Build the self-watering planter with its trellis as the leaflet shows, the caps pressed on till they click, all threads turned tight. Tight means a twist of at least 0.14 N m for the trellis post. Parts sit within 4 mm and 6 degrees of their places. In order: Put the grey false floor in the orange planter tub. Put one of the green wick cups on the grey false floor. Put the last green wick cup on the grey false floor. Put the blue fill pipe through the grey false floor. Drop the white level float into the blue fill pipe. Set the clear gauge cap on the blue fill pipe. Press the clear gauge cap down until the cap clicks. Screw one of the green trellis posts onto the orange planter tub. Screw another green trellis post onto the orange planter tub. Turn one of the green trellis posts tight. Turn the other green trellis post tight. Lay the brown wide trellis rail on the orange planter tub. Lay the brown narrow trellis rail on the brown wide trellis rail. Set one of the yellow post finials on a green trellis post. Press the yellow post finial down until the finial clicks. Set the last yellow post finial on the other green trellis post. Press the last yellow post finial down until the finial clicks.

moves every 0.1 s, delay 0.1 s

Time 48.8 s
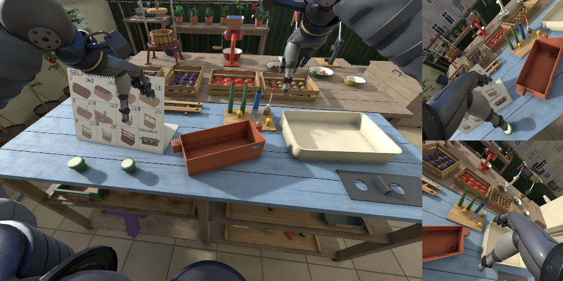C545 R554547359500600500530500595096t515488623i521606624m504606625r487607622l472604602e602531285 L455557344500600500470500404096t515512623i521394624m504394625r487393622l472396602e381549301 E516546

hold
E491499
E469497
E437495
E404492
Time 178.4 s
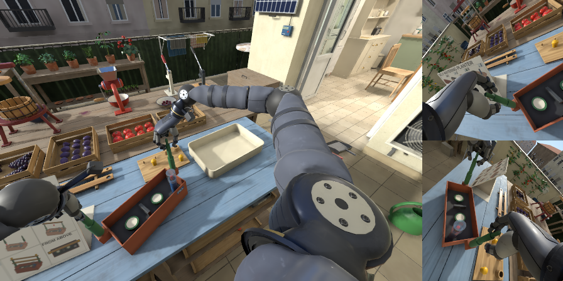C540 R460607374500600500407500463024t515527624i524566625m506566625r490540566l478539560e554551354 L410606305500600500584500446023t515473624i524434625m506434625r490459566l478461560e381543226 E454540

R499499500500459501500t500504500i500495500m500495500 L500500501500462500500t500496500i500505500m500505500
R499500500500469501500t500504500i500501500m500495500 L501500500499472500500t500497500i500505500m500505500e514494523
R500500500501483500500t500504500i500501500m500495500 L501500499499484500500t500497500i500505500m500500499
R502500499501494499500t500504500m500494500 L501499499500494500500t500497500i500506500m500499499e504494505
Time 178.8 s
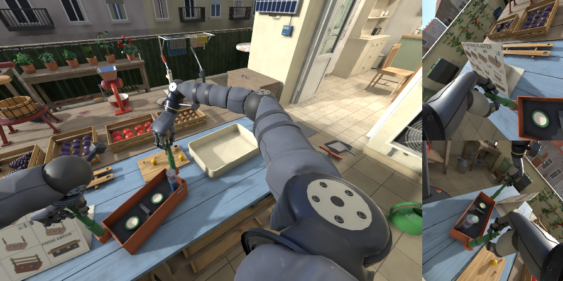C540 R459607374499600499440499420014t515533624i524565626m506559626r490540566l478539560e540554356 L411606305500600500600500494013t515468624i524441626m506439626r490459566l478461560e388544239 E454540

Rt500504500m500499500 Lt500501500i500502500m500502499
R501500500500500500500t500501500i500499500m500498499 Lt500495498i499503498m500505499r500500499l501500499
Rt500505498i499496499m500495497r500500499l500500499 Lt501489497i498506497m500507498r500500497l501500497
Rt501511496i499493498m500492496r500500497l501500497 Lt501488497
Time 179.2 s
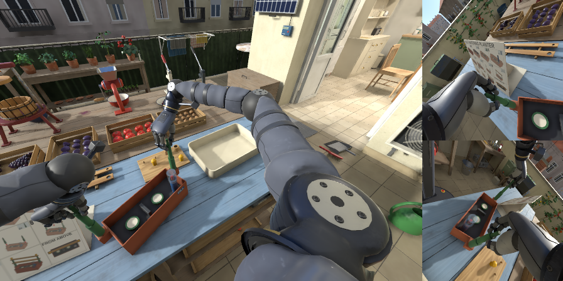C540 R460607374500600500442500419012t515535625i524565626m506559626r490540566l478539560e538554356 L411606305500600500600500497011t515467624i524442625m506440625r490460566l479461559e389543241 E454540

L501500500r500500497l501500497
R501499500500501500500r500500497l501501497 L501500500500501500500r500500497
R501499500500509500500r500500497l501501497 L500500500500508500500r500500497l501500498
R501499500500519500500r500500497 L500500500500518500500r500500497l500500498
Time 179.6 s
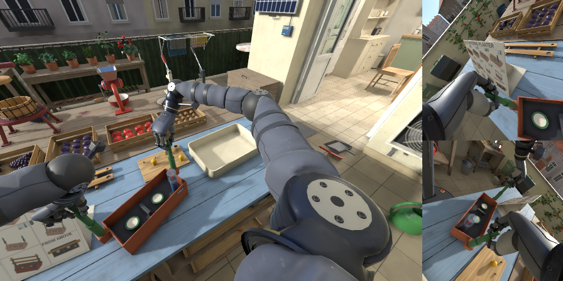C540 R460607374500600500440500420009t515537624i524564625m507557625r490540562l479540556e538554356 L411606305500600500600500494010t516466624i524443625m507440625r490460562l479461556e389543240 E454540

R501499499500532500500m499494498r500500497l500500498e532494499 L501500499500530500500t500489496i499506498m499506498r500500497l500500498
R501500499500543499500t501511497r500500497l500500498 L500500499500540500500t500490497l500500498
R500500499501545500500t501510497m499495498l500500498 L500500499500543500500m500505498r500499497l500499498e483496463
R500500499501542500500r500501498l500501498e529487494 L500500499501541500500t500489497m500505498
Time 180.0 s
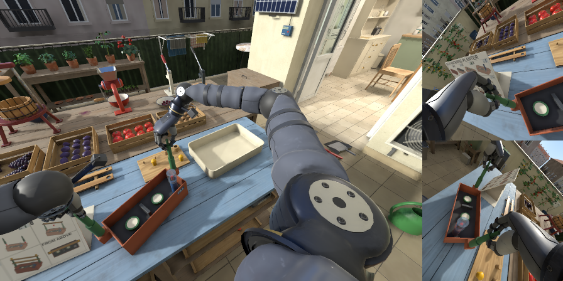C540 R460607374501600500408501461008t515537624i524564625m506555625r490540559l479540553e550552355 L410607305500600499585499447009t516466624i524443625m506441625r490460559l479461553e384542231 E454540

R499500499500540501500 L499500499501538500500t499488496i499507498m500506498l500499499
R499500499499538501500 L499500499500535500500t499489496i499506498m500505498r500499499l500499499
R499500499499536500500t504512496i499494499r499501499l500501499 L499500500500534500500e493501474
R499500499500535500500t504514495i498493498e500488499 L499500500500534499500t499488496m500506498r500499499l500499499
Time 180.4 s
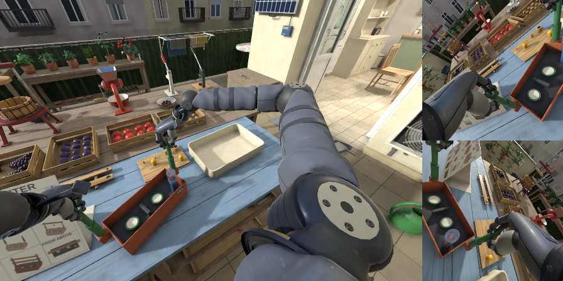C540 R460607374500600500402500519007t513537624i524563625m506554624r491541557l479541552e560548353 L410607305500600499543500410009t516466624i524443625m506441625r490459557l478459551e378542217 E454540

R499500499500536500500t505516494m500495498r499501499 L499500499500533499500t499490497i499505498m500505498r499499499e497495482
R498500499500536500500r500502499 L498500500501533500500e499493488
R498500500500536499500t505515495i499492498 L498500500501533500500r500499500
R498500500500536499500 L499500500500533500500t499489496
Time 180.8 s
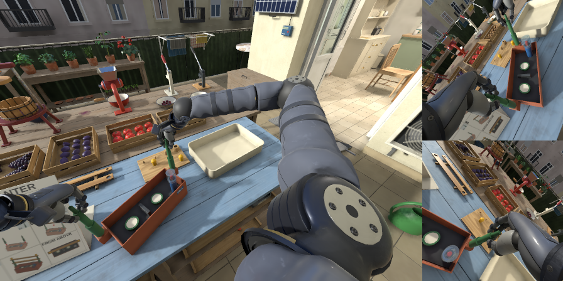C540 R460607373499600500426500567006t514538623i524563625m506554625r490543556l478542551e559544353 L410607305500600500493500400009t516467624i524443625m506441625r490458556l478458551e376540210 E454540

R498500501500536499500e473493504 L499500501500534500500t499487496i498506498m500506498e497521501
R498500501500538499500 L499500501500536500500t498489496i499505498m500505498e497541504
R499500501500540499500 L499501500500538500500t499487496e500542510
R499500500500544499500 L499501500500542500500t498489497
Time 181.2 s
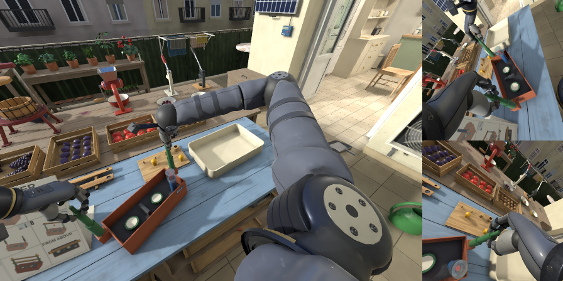C540 R459607373499600500472500596006t514538624i524564626m506554624r490543556l478542551e548542355 L410607305500600499444500417009t516467624i524443625m506441625r490457556l478458551e376550209 E454540

R500500501500548498500i498491497m500497499e453499500 L499500501500545500500
R499500502500549498500 L499501502500547500500t498488496i498506498m500506497
R499500502500550498500 L500501501500547500500t498489497i498505499
R500500501499550499500e457502493 L500501500500547500500t498491497m500506498
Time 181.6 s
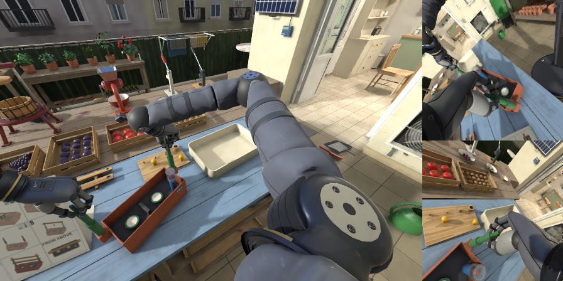C540 R459607373499600500541500591005t514537624i524563625m506553624r490543556l478542551e530542355 L410607305501600500404500471009t516466624i524443625m507440625r490457556l478458551e379558222 E454540

R501500500499550499500e459489489 L500501500500547501500t499489496i499506498m499507497e520493543
R502500501500551498500e460485486 L500501501500547501500t499489497i499505498m499506498
R502500501499551498500t505515494m500500499e464490486 L501501501500547501500t500487496i499505498m500507497
R501499501499544499500 L501500500500541501500t500489497i499504499m500506498
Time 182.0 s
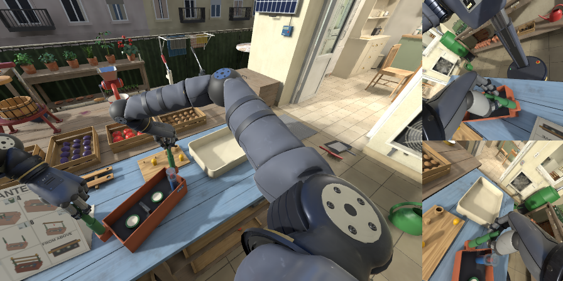C540 R459607374500600501593500538005t514537624i524563625m506552624r490543556l478542551e513538351 L410607306501600500409501541009t515467624i523444625m506440625r490457556l478458551e388557240 E454540

R501499501499533499500e484503493 L501500500499531501500t500488496e515489521
R502499500499520500500t503507498i499496499m500499500 L500500499499519501500t500494498i500502499m500503499
R502499500500509500500t500500501i500501500 L500500499t500501500i500500499m500499500
Rt500498500i500502500m500501500 L500500499500501500500t500501500i500498500m500498500
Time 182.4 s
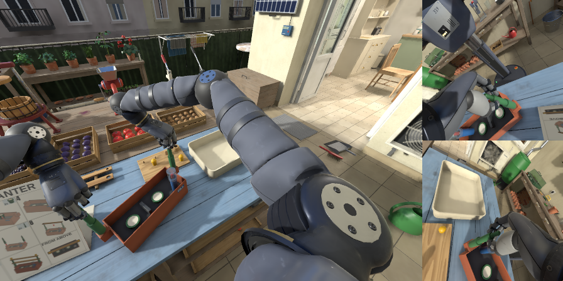C540 R459607374499600501600501497006t513537624i524563625m506553624r490543556l478542551e505538348 L410606306500600500432501574010t514468624i524444625m506441625r490457556l478458551e396554250 E454540

Rt501498500i500503500m500503500 Lt500502500i500497500m500497500
Rt501497499i500504500m500505500 Lt500503500i500495501m500496500
Rt501492500i500507500m500513501r500498502l500499502 Lt501505500i500492500m500495500r500501502l500501502
Rt502491500i500503500m501515501r500497504l500499503 Li500493500m500496500r500503504l500501503
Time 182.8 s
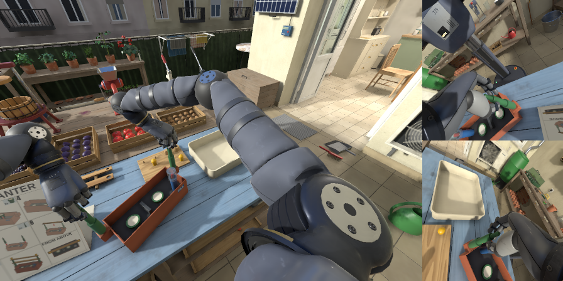C540 R459607374500600501600500496014t513533624i524567625m506557624r490543556l478542551e505539348 L410607306501600500432501574018t514471624i524439625m506436625r490457556l478458551e396554250 E454540

Rt501495500i500499500m501509501r500498507l501497504 L500500500t500502500i500495500r500502506l501503504
Rl501499505 Lm500499500r500501503l501501505
Rm500499500r500499503 Lr500500502
R500500499499493500500m500499500r500500502l500500503 L500500500500494500500r500500502l500500503e497496496
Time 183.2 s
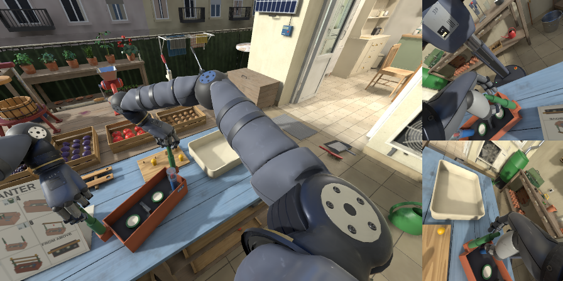C540 R459607374500600500600500496027t515526624i524568625m507568625r490540563l479539556e505539348 L410607306501600500432501574025t515474624i523433625m506433625r490460562l479461556e396554250 E454540

R500500499499483500500r500500502 L500500500500484500500
R500499499500471500500r500500502l500500502e509488502 L500500499500472500500r500500502l500500502
R500499499500460500500r500500502 L500500498500461500500r500500502
R500499499500453500500 L499499498500455500500r500500502
